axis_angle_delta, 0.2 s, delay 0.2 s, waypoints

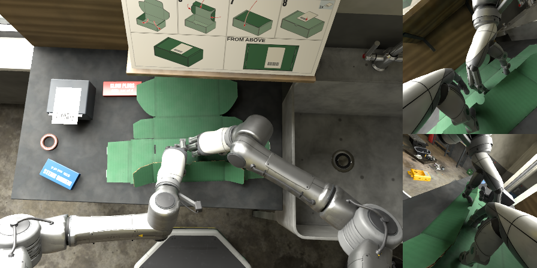R 545 -56 18, 2 1 -100, -5 100 1, 67, tips 12 10 134, 25 91 136, 7 94 136, -12 94 131. L 521 32 40, 24 -2 -97, -97 10 -24, 21, tips 16 -25 120, 17 -78 123, 6 -47 80, -11 -44 71. Base. Camera 381 -25 1079, 20 0 -98, 1 -100 1

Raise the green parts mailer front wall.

right position: -0.1 0.0 -1.1; rotation: -0.50 0.86 -0.08 0.5; gripper: 5.5; thumb: 0.1 0.5 0.0; index: 0.1 0.2 -0.1; middle: 0.0 0.0 0.0; ring: -0.1 0.0 0.0
left position: 0.5 0.0 -2.0; rotation: -0.34 -0.88 0.34 0.9; gripper: 2.2; thumb: -0.1 0.1 0.7; index: -0.1 0.0 0.1; middle: 0.0 0.0 0.0; ring: 0.0 0.0 0.0
base: 0.0 0.0 0.0
